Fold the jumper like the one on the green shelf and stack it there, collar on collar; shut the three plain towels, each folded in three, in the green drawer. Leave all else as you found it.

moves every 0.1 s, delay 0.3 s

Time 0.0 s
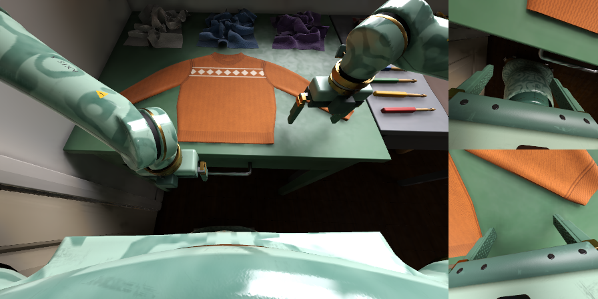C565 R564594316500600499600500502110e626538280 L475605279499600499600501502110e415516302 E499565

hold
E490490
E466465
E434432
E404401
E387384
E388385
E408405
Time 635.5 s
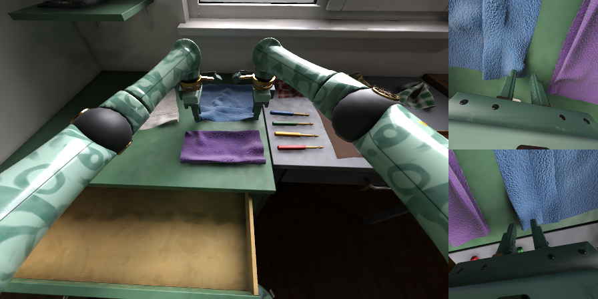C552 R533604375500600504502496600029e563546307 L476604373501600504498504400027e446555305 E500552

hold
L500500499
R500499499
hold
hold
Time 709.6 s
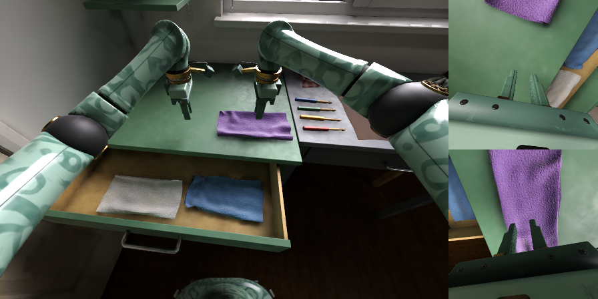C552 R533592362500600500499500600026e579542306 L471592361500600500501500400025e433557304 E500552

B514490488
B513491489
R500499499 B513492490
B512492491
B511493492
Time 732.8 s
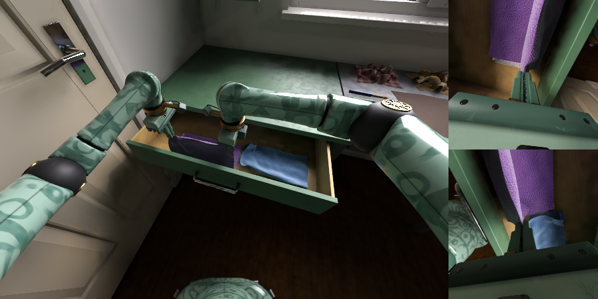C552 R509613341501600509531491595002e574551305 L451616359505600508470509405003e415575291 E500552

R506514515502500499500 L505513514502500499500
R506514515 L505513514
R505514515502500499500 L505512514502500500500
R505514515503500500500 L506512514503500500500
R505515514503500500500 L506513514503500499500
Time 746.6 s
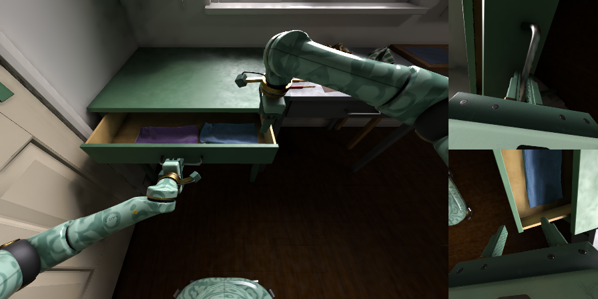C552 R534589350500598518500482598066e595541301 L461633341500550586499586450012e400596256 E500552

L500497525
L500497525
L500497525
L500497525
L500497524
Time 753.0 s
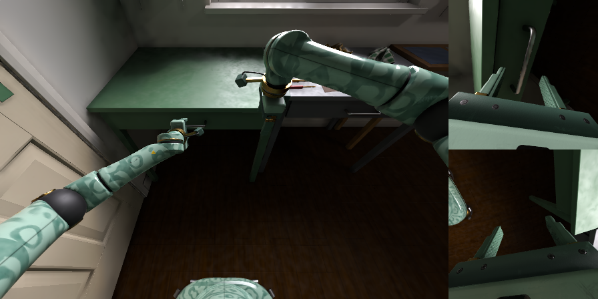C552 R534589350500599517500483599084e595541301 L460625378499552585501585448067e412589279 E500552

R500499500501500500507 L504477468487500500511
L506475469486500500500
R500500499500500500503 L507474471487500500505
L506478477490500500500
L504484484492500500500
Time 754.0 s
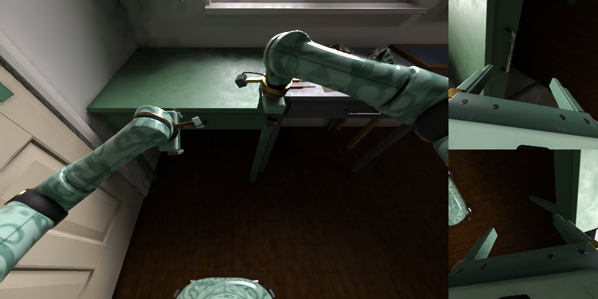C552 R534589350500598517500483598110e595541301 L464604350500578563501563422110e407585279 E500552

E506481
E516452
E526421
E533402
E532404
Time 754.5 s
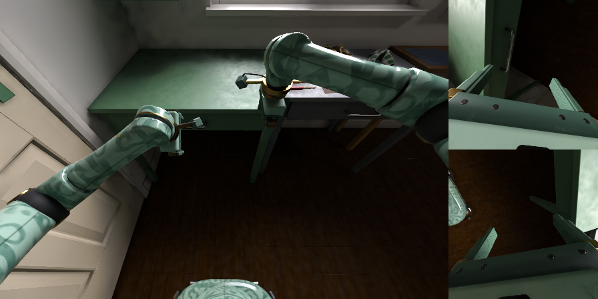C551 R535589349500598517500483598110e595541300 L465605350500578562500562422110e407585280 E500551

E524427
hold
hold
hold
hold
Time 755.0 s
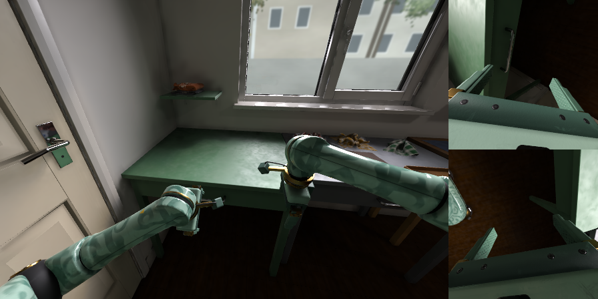C525 R551597339502598517515483597110e604549282 L482613350509578562489562422110e415593289 E509526

hold
hold
hold
hold
hold
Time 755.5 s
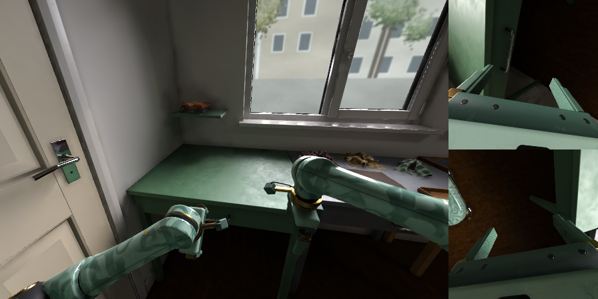C522 R553599338503598517517483597110e605551279 L484614350510578561487562423110e416594291 E510522

hold
hold
hold
hold
hold
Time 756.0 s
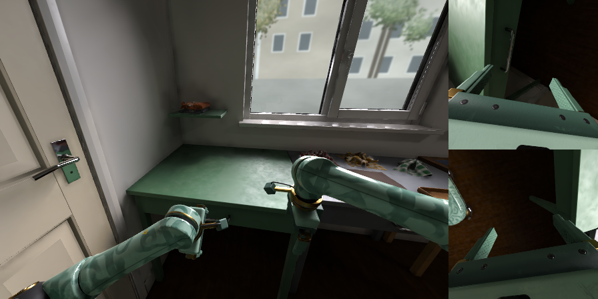C522 R553599338503598517517483597110e605551279 L484614350510578561487562423110e416594291 E510522

done
